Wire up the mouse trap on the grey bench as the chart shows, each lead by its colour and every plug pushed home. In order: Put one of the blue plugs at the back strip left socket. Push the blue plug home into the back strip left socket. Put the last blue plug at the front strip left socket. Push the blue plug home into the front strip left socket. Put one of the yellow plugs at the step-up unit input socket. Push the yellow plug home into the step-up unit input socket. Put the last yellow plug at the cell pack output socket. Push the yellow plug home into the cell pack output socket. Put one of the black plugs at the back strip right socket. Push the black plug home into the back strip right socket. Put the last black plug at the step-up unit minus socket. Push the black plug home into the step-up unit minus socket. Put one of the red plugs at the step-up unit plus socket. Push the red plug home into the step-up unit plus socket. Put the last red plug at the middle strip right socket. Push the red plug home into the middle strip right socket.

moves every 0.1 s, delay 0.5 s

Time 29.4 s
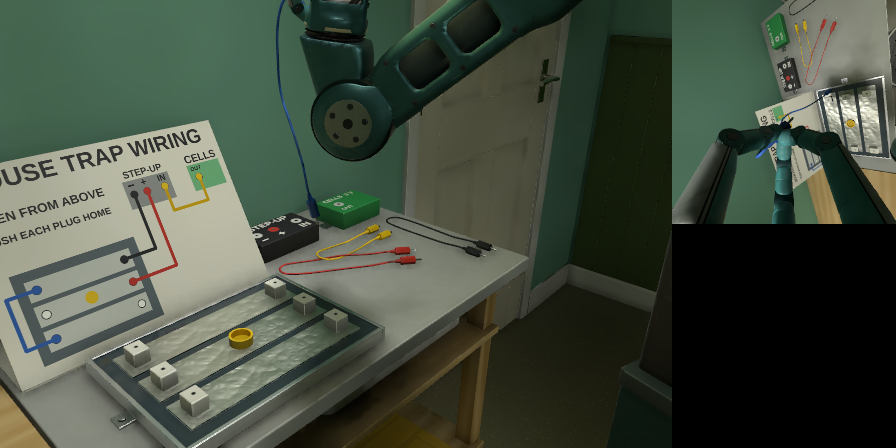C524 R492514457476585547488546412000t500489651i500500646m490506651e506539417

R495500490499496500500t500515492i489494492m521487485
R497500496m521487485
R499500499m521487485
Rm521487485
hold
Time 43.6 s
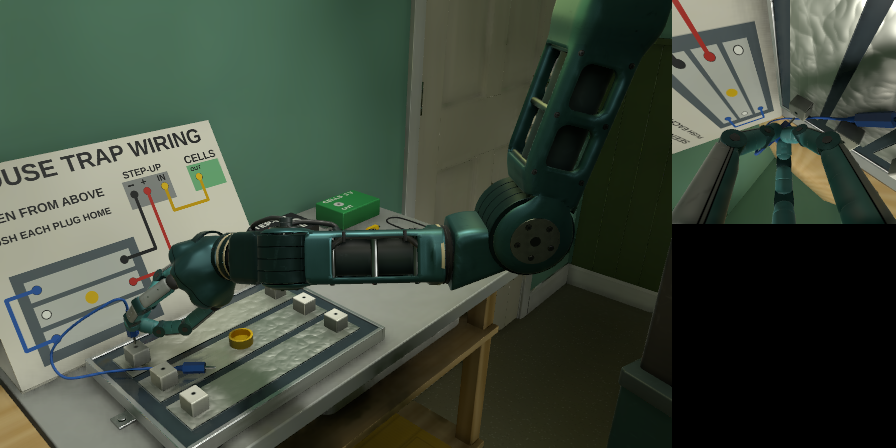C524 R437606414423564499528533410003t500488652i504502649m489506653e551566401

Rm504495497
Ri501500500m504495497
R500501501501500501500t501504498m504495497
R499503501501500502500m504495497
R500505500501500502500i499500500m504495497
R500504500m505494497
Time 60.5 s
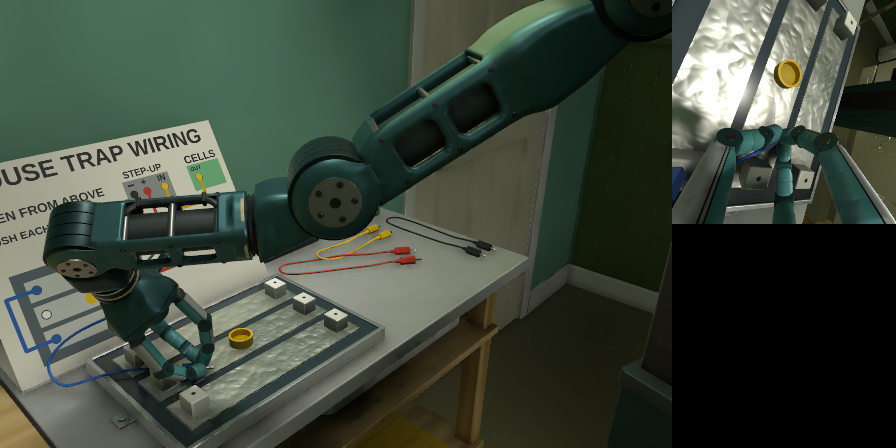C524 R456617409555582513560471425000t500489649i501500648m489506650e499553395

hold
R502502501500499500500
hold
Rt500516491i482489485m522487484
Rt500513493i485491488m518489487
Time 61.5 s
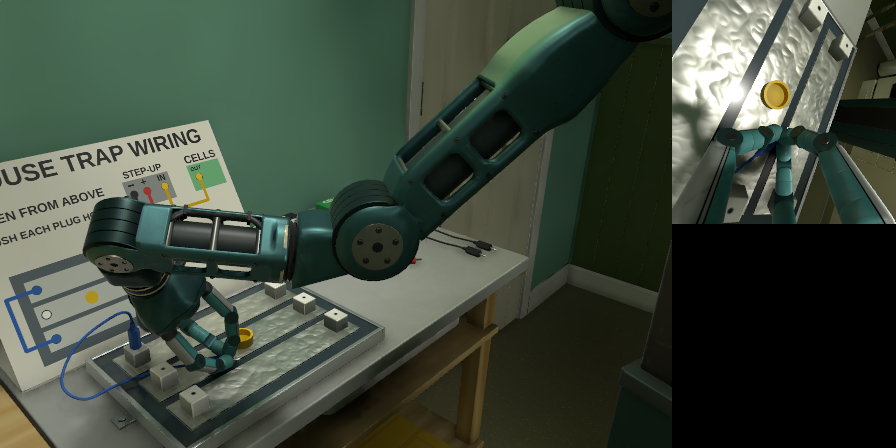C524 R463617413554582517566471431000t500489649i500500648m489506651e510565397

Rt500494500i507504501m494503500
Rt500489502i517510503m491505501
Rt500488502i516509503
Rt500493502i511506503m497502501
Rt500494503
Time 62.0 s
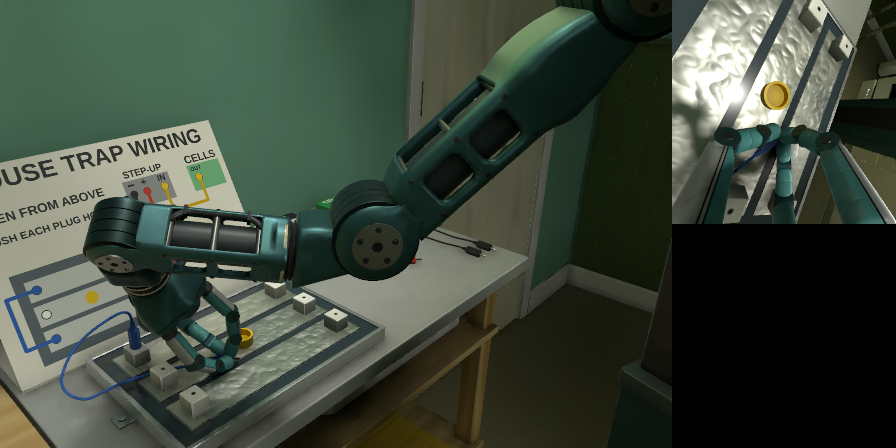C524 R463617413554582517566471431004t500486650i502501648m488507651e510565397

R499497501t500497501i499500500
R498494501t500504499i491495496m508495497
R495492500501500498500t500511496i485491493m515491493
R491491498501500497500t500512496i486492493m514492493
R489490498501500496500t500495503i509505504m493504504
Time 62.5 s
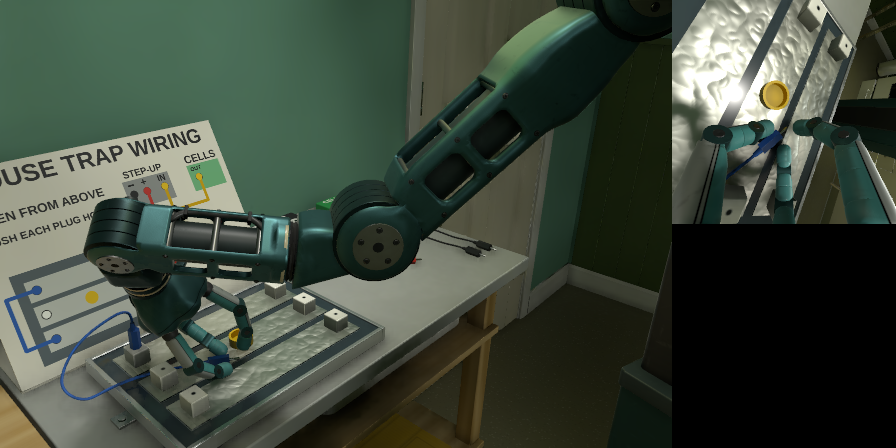C524 R464617413554582517566471430028t500478651i519511652m480512652e510565397

R488491498501500496500t500491504m488507506
R488491499501500496500
R489492499501500497500
R494494499
hold
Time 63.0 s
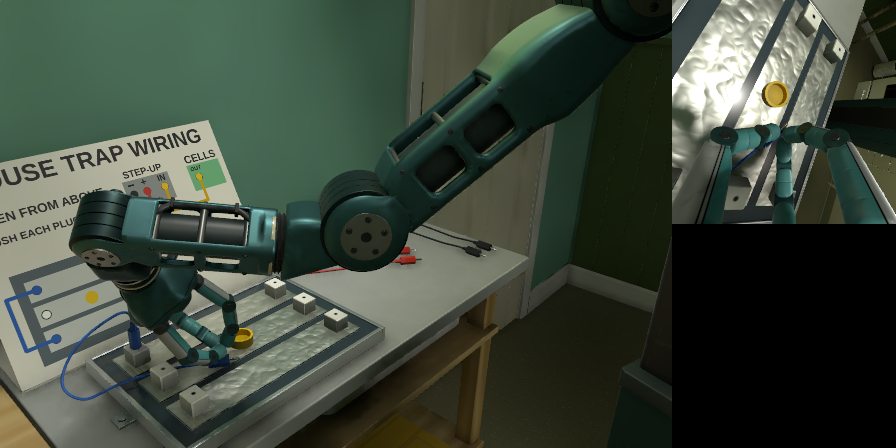C524 R461614413557580518565470430003t500487648i506504646m492505646e507562396

hold
hold
hold
hold
hold
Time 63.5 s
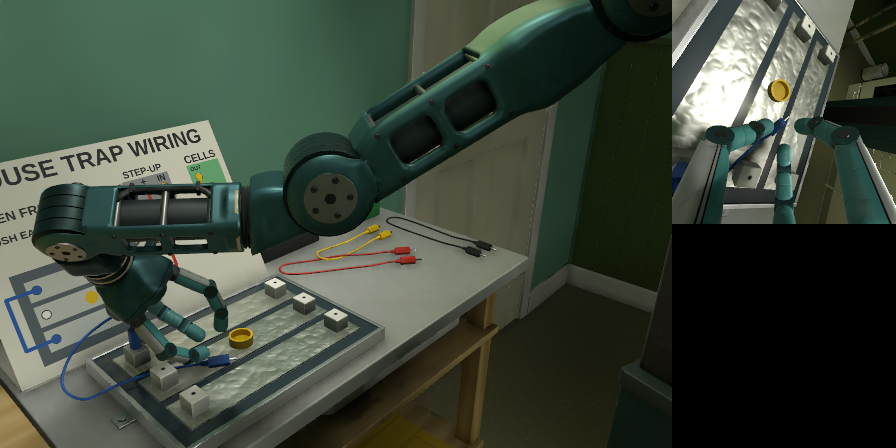C524 R457610412561577520563468430030t500477652i520512653m480511652e498551395

R505507501501503499500
R509513501501505498500
R507516501
R502515500
R500512500
R500508500
hold
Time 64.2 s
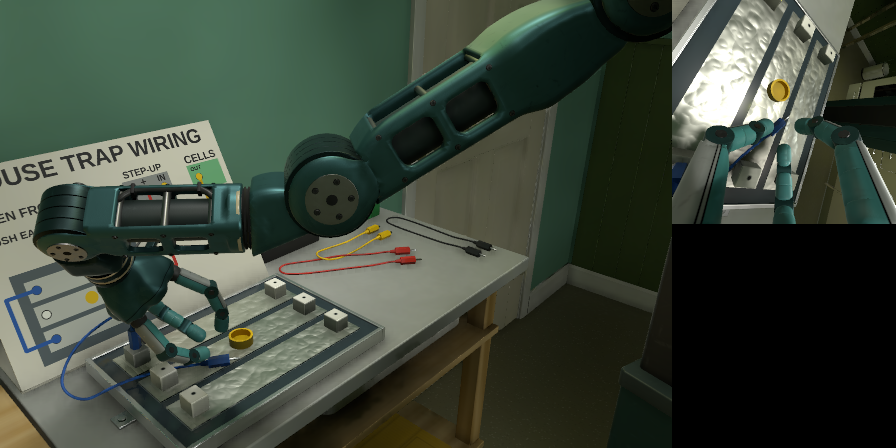C524 R457611412561577519562468429030t500477652i520512653m480511652e498552395

Rt500498501
hold
Rt500497502
Rt500500501i497498500
Rt500503501i495497500
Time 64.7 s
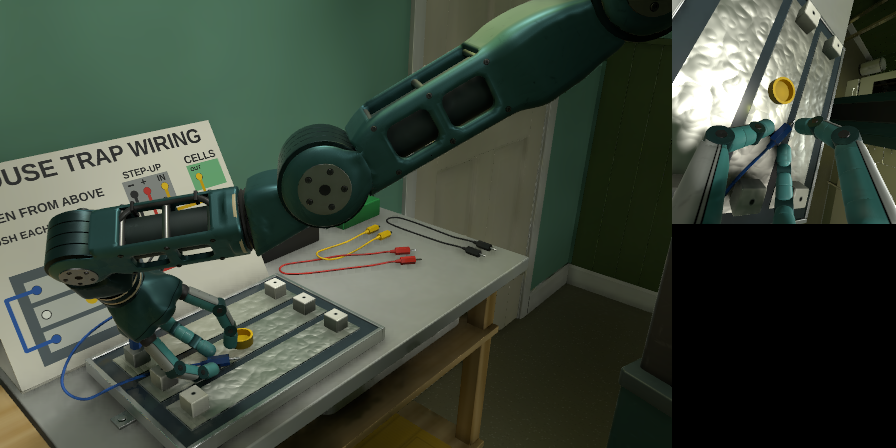C524 R459617413563576518560468427029t500478652i520512653m480511652e496549395

hold
Rt500503501i495497500
Rt500504501i495497500
Ri495497500
Rt500504500i495497499
Rt500504498i494496497m506497498
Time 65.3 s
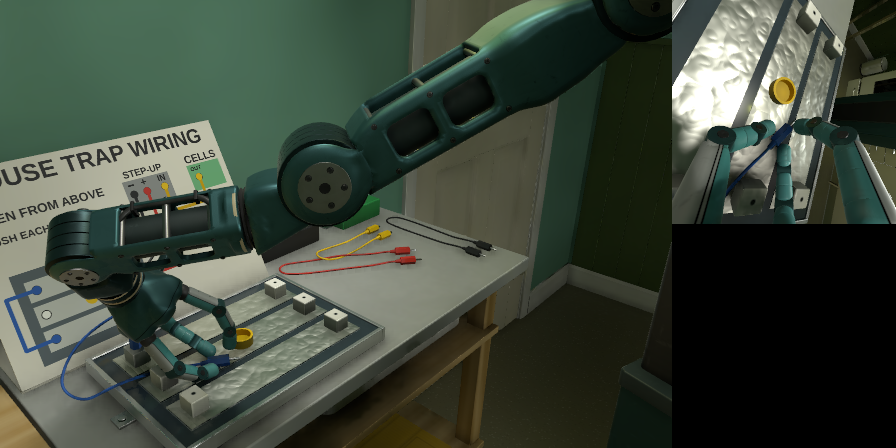C524 R459617413563576518560468426026t500480652i518510653m480512653e496549395

Rt500513492i483490488m518489490
Rt500521486i474485478m529483481
Rt500521486i473485477m531482478
R500502501t500519488i478487482m523487484
R500503501i478487482m524486482
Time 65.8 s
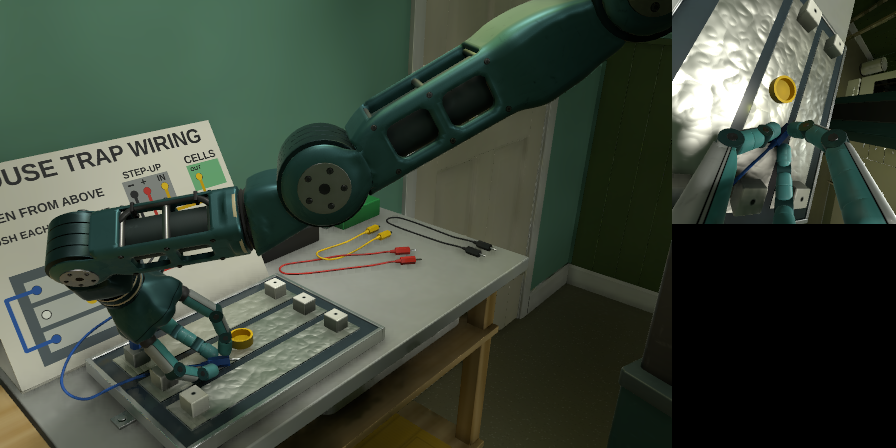C524 R459617412563576518560468427016t500487653i511506653m481511652e496549395

Rt500519487i478487481m525485481
R500504501
hold
R500505501
hold
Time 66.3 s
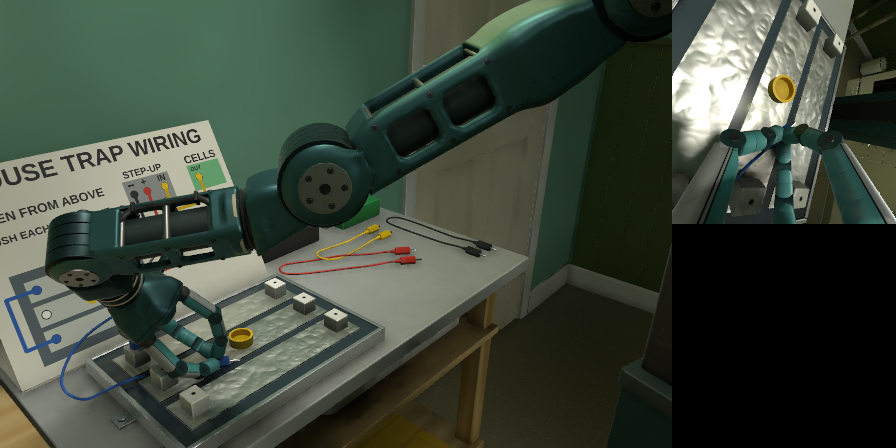C524 R459617412563576518560467427002t500492649i504502648m487507650e496549395

R500504501
R500501501
R500497501
R500493501m525485480
R500489500t500518489i481489484m522487483
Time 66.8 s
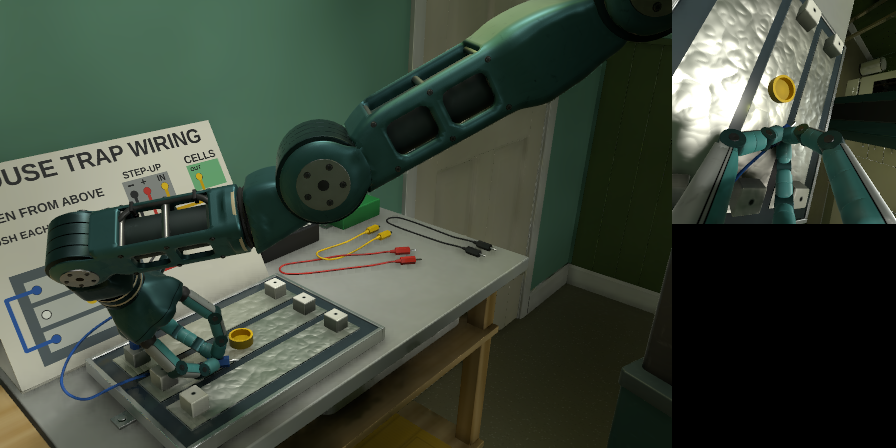C524 R459617412563576518560467427002t500492649i504502648m487507650e496548395

R501486500t500513493i487492490m516491489
R501485500
R501490500
R500496500
Rt500515492i485491490m517490489
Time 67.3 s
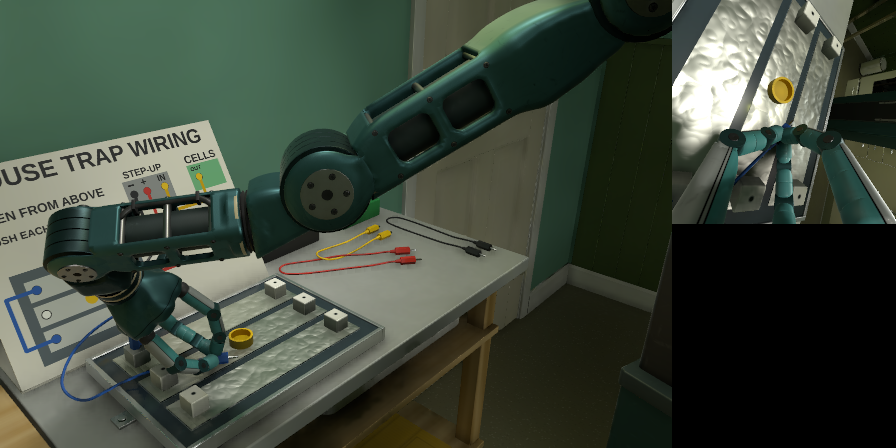C524 R459616412563576517560467427001t500491649i503502647m488507650e497551395

hold
hold
Ri485491488m518489488
R500494499t500516491i484491488
R500484496501500501500
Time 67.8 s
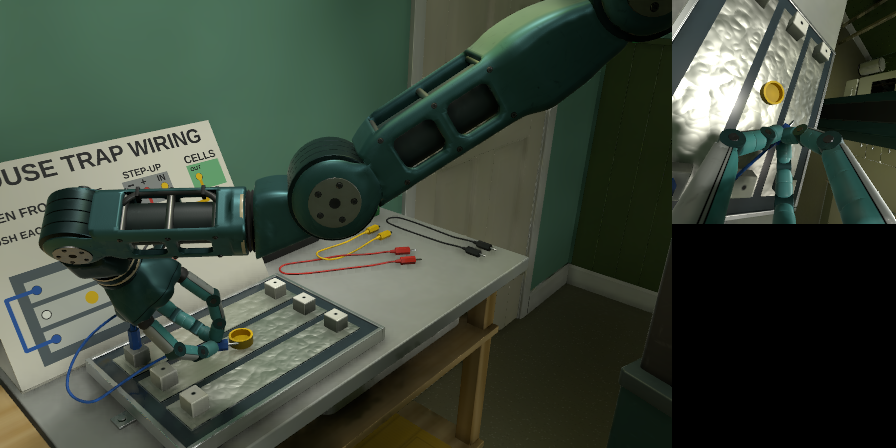C524 R459611412563576518560467427001t500491650i503502647m488507650e499553395

R501480493502501505500
R502485492504502512500
R503491491505504518500t500518489i482489485m521488485
R504494490505504523500t500521487i479488482m524486482
R504494491505504526500t500523485i476486479m527484479
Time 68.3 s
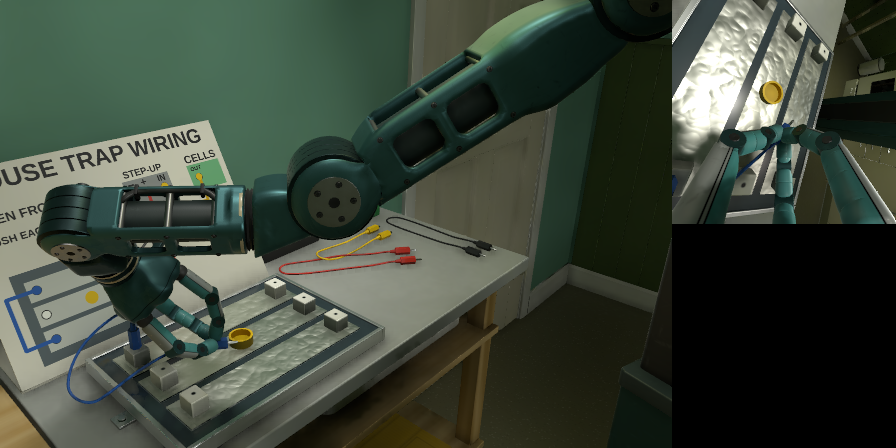C524 R459609412563576518560468427001t500491650i503502648m488507650e499553395

R504495490504504527500
R503496490502504527500
R503497489501503527500i477487479
R503497489500502527500t500521487i479488482m524486481
R504498489499501528500t500516491i485491488m518489487
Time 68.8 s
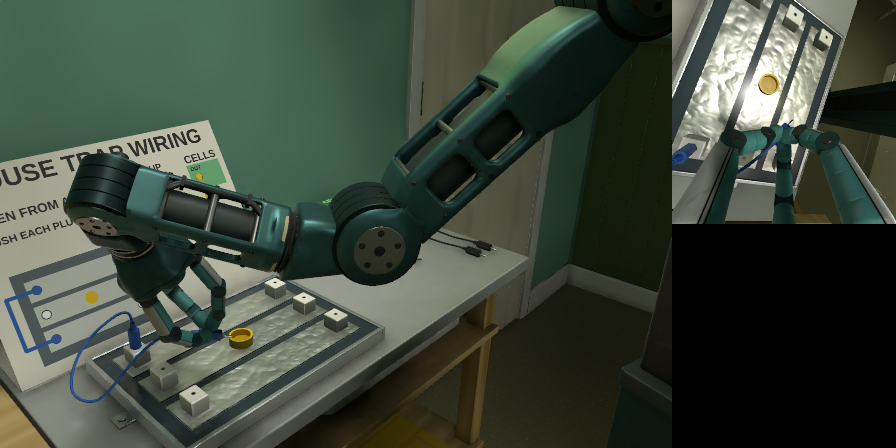C524 R459603407539590520562491422001t500491650i503501648m488507650e509564393

R504499490497501528500
R504500490496500527500t500517490i484491487m520489486
R503500490495499527500t500516491i485491488m518489487
R503501489494498527500
R503502490493497527500t500518490i484491487m520488486
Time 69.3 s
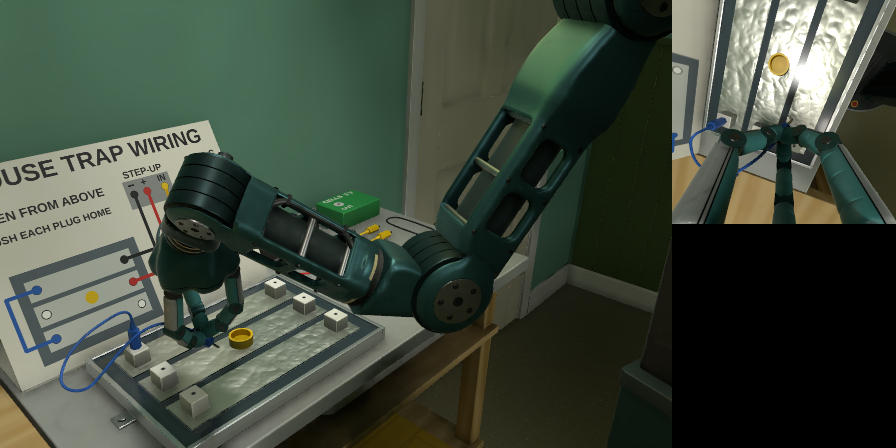C524 R460601402493598520555521419000t500491650i502501648m488507650e528578391

R503504490492496526500t500516491i485491488m518489487
R503506491491495524500t500517490i484491487m520488486
R502507493491494522500m519489486
R502510495493495517500
R501515496496497510500t500519488i482489484m522487483
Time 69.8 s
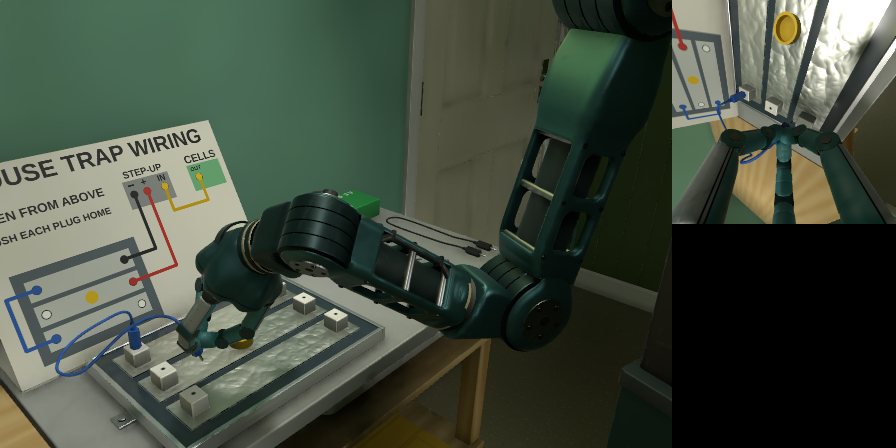C524 R460601396447584511541537416000t500491651i502501648m488507651e552587396

R500514497498499504500t500518489i483490486m521488484
Rt500516491i486492489m518489487
hold
hold
hold
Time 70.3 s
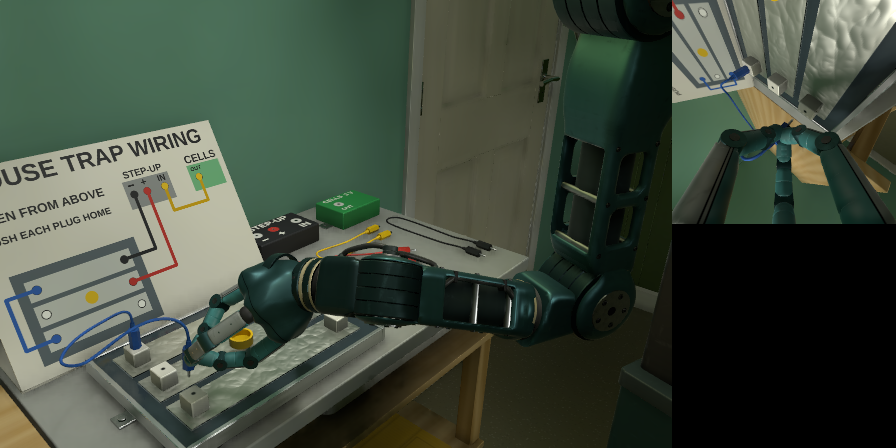C524 R461604392420559494534538414000t500491651i502501648m488507651e573589404

hold
hold
hold
R500502500499500498500
R501503500498500497500
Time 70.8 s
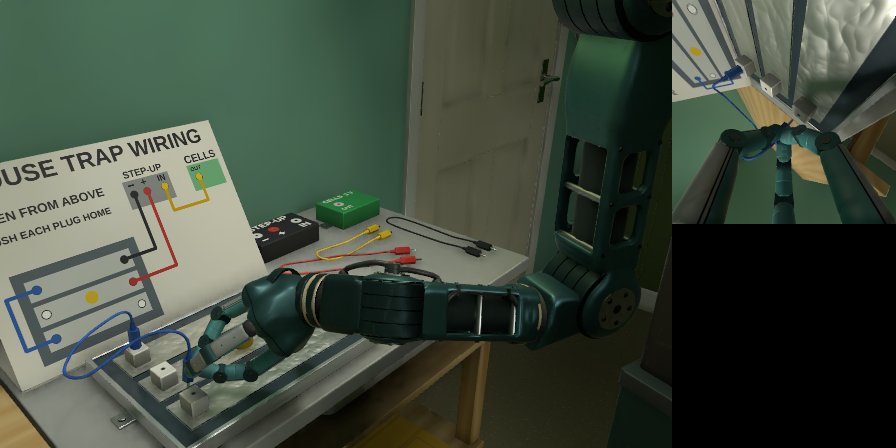C524 R461607392419558493534538414000t500491651i502501648m488507651e575588404

R500503501498500497500
R500504501
R500504500
R500504500
R500503500
R500504500
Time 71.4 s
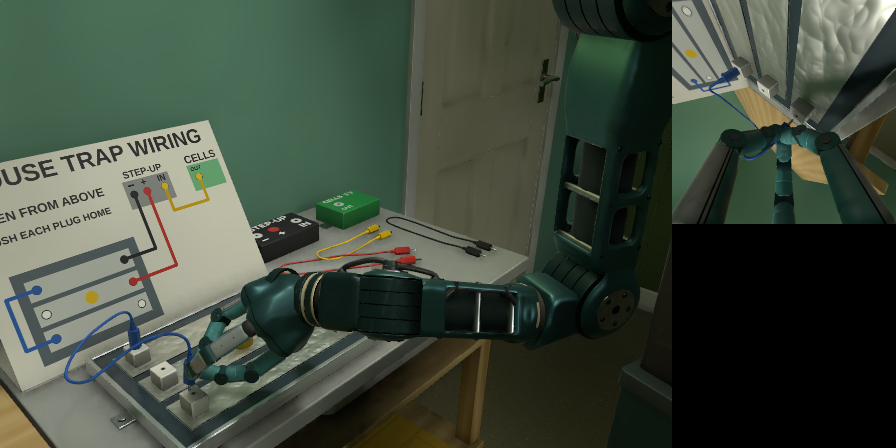C524 R461607392420560492535535413000t500491651i502501648m488507651e574588404

Rt500518489i483490486m521488484
R500504500t500520487i480489483m523486481
Rt500522486i478487480m526485478
Rm526484478
Rt500523485
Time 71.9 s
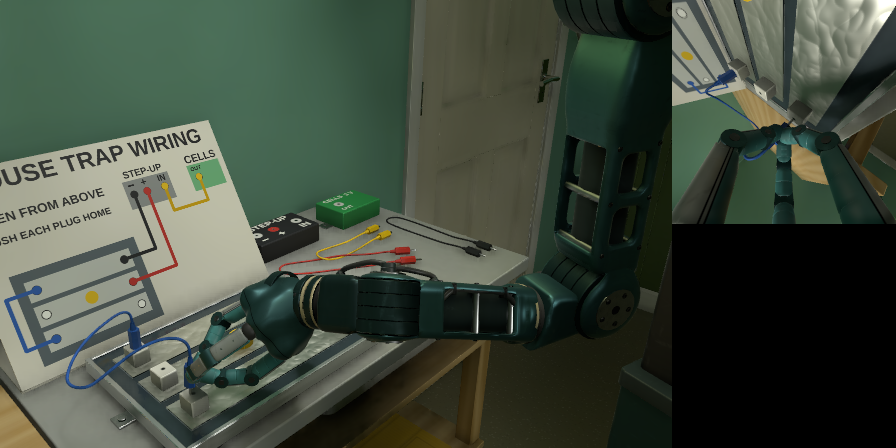C524 R461609392421560492535535413000t500491651i502501648m488507651e574588404

hold
hold
hold
R500501501
R500499501
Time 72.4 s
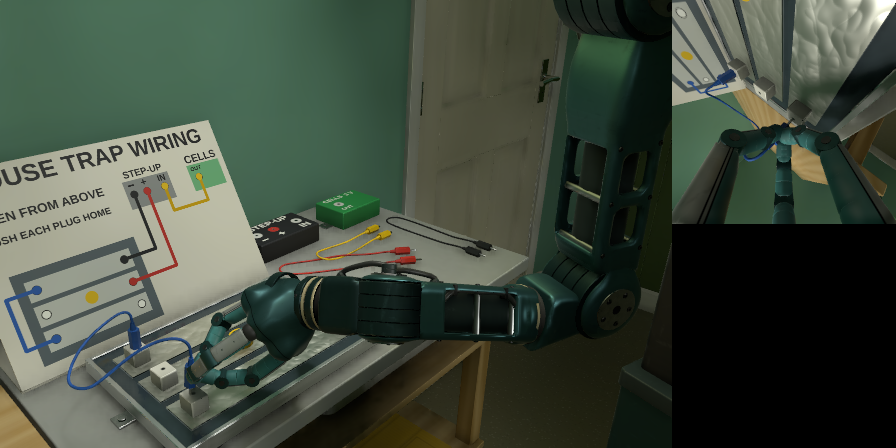C524 R461609392421560492535535413000t500491651i502501648m488507650e574588404

R499496500
R499494500t500518489i483490486m521488485
Rt500516491i486492489m518490488
hold
R500501500m518490487
R500501500t500517491i485491489
hold
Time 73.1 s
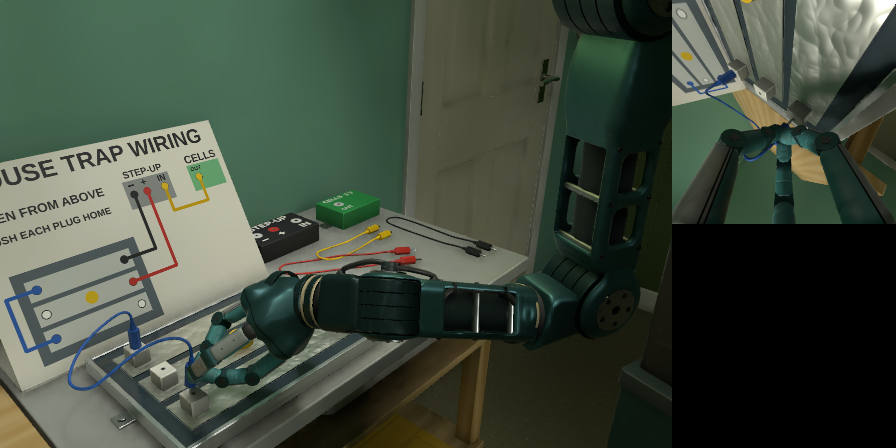C524 R461608392421561492535535413000t500491651i502501648m488507650e574588404

hold
R501500500501500498500t500516491i486492489m518490488
R502500500501500497500m517490488
R501501500t500515491i487493490m516491489
R500503500500500499500t500510495i494496495m509495494
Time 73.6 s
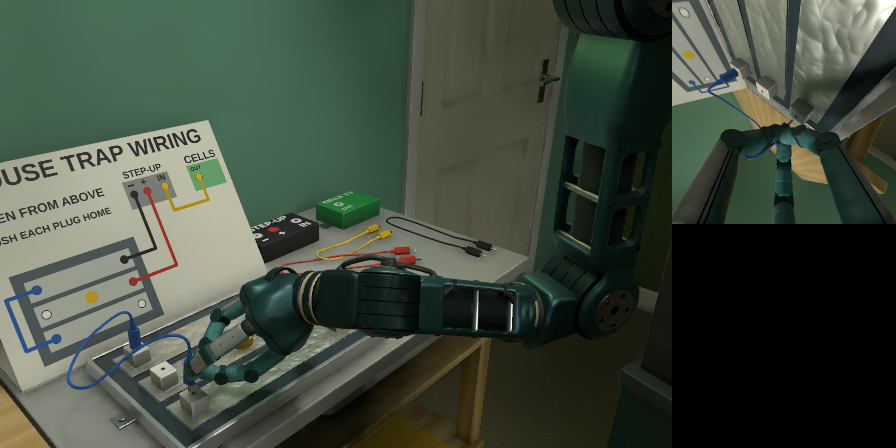C524 R461608392421561492535535413000t500490651i502501648m488507651e574588404

R500504500t500509496i494497496m508495495
R500504500
R500504500m509495495
R500505500t500511495i492495495m511494494
Rt500513493i490494493m513493492
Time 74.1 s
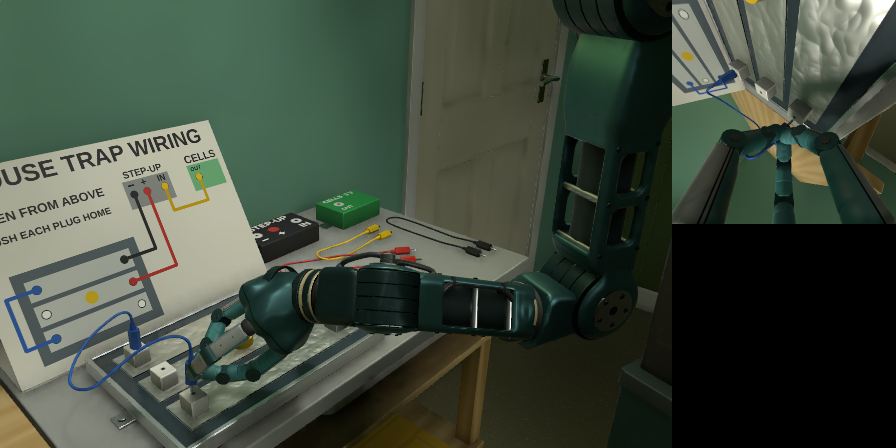C524 R461608392423563493536535414000t500490651i502501648m488507651e573588404

Rt500514492i487493491m515491490
Rt500516491i486492489m517490489
Rt500517490i484491488m519489487
Rt500519489i483490486m521488485
Rt500518489i483490487m520488486
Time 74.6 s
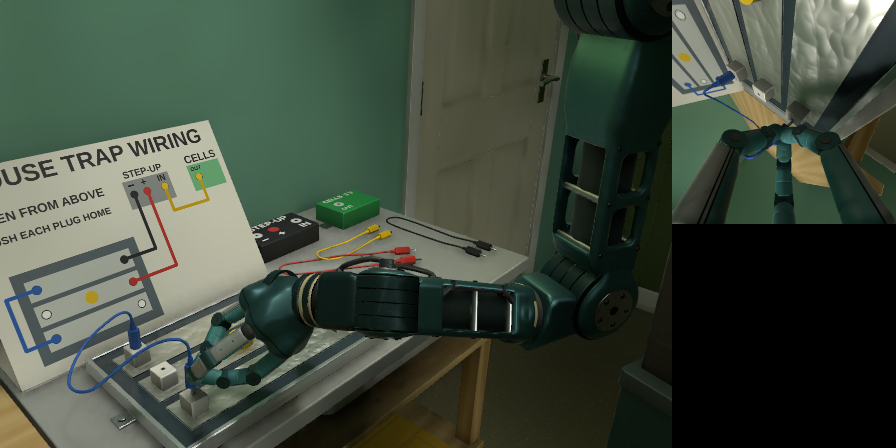C524 R461609392423563493536535413002t500490652i503502649m488507651e573588404

hold
hold
Ri484491487
Rt500518490
Ri484491488m519489487
hold
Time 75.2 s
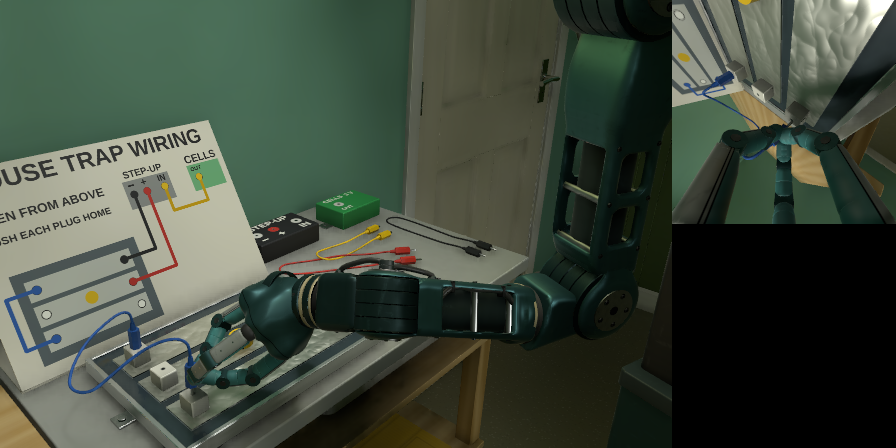C524 R461609392423563493536535413000t500491651i502501648m488507651e573588404

hold
Ri485491488
Rt500517490m518490488
R500503500i486492489
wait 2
R500500500
R500498500
R499495500t500517491
R499493500t500512494i492495494m511494493
Rt500507497i497498498m505497497
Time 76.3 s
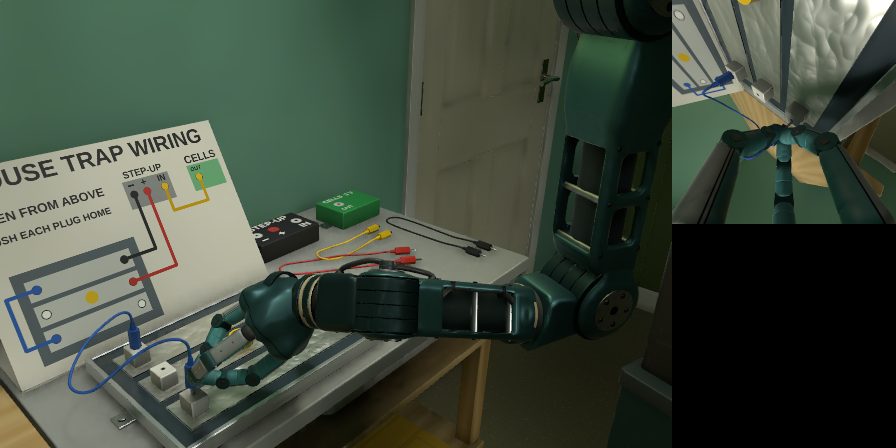C524 R461609392422563493536535413000t500491652i502501648m489507650e573588404

R501500501
hold
Ri496498498
hold
hold
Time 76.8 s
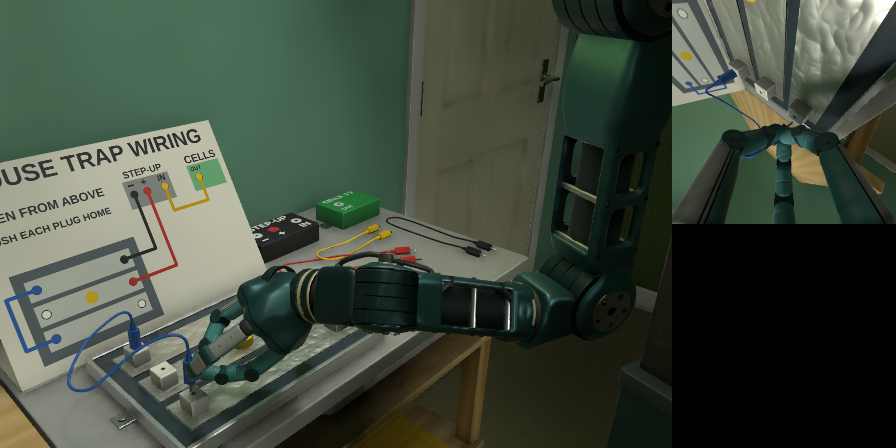C524 R461607392423563493537534413000t500490652i502501649m489507651e573589404

R500499500504500503500
R500498500506500506500
R500501499505500504500t500507497i497498498m505497497
R500503500502500502500
hold
hold
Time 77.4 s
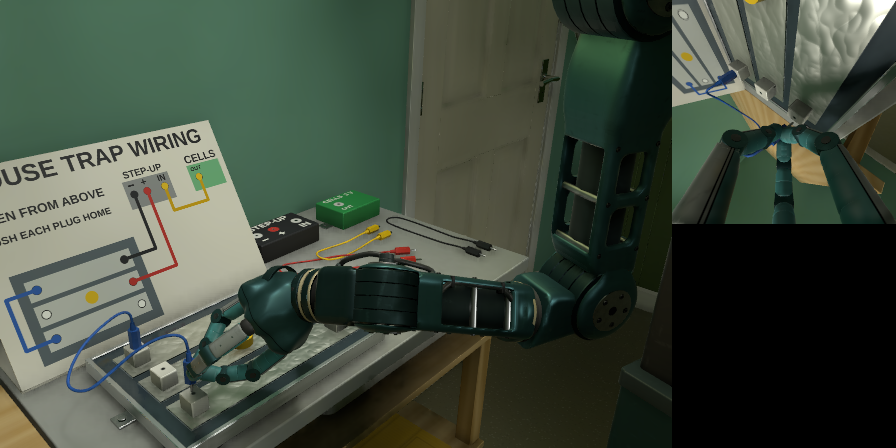C524 R461608392423563493536535414002t500490652i503502649m488507651e573589404

hold
hold
hold
Ri497498499
Rm505497498
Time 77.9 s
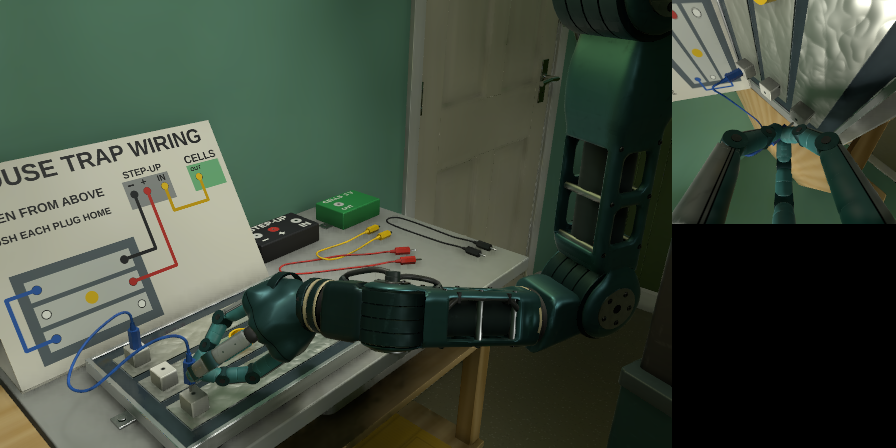C524 R461608392419559496534542416002t500490652i503502649m488507651e574588404

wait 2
R499501499501500500500
R498501498502500501500t500506498i498499499m504498498
R499502498
R500503499t500505498i499499499m503498498
R500504500i499500500
R500504501t500504498m502499499
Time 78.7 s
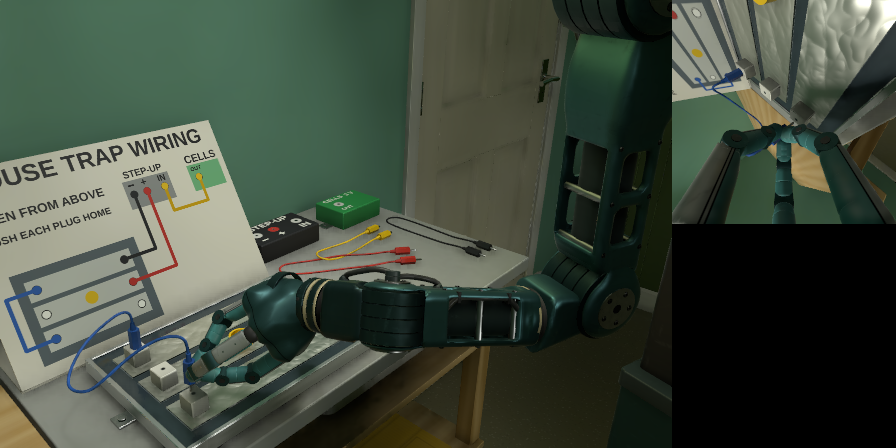C524 R461608392419559497534542416002t500490652i503502650m488507652e574588404

R500504501t500505498
R500504500m503498499
hold
hold
Rt500499499i505503501m502499501
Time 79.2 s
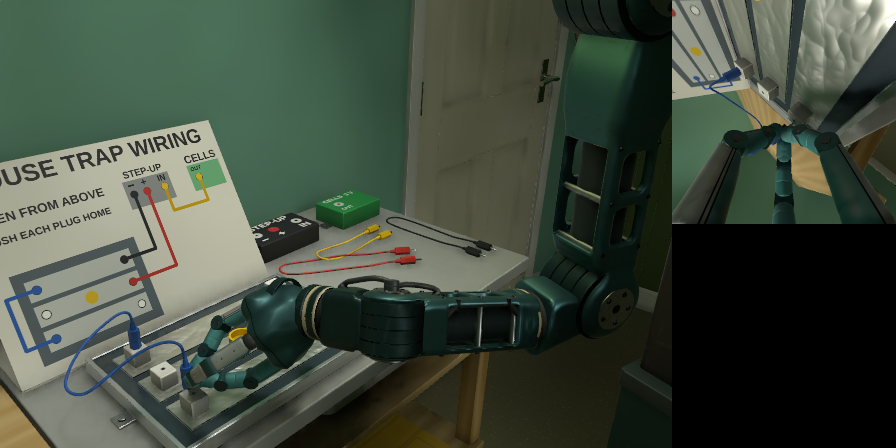C524 R461609391419558497534543417003t500490653i504502651m487507652e574588404

hold
Rm502499501
Ri502501501
R500502500t500504500i497498501m504498500
R500505500m504498500
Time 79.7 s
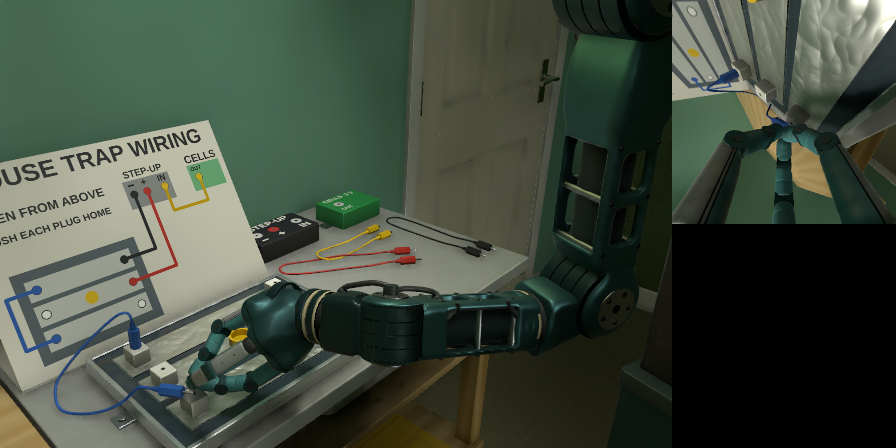C524 R461611391419558497534543417002t500490653i504502651m489506651e574588404

R500506500t500504500i496497500m504498500
Rt500503499i495497498m504497498
Rt500505498i494497497m506497497
hold
hold
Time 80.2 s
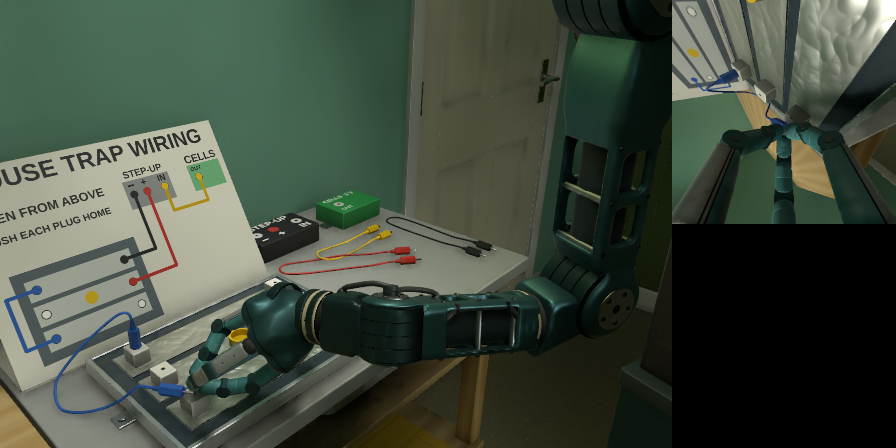C524 R461611391419558497534543416002t500491652i508505653m492505653e574588404

R500498500t500503498i496498497m504498497
R500495500t500495499i504502499m497502499
R499489500t500488499i511506499m490506499
R500484500t500486500i513508500m488507500
R500480501
R500478500
R500481500
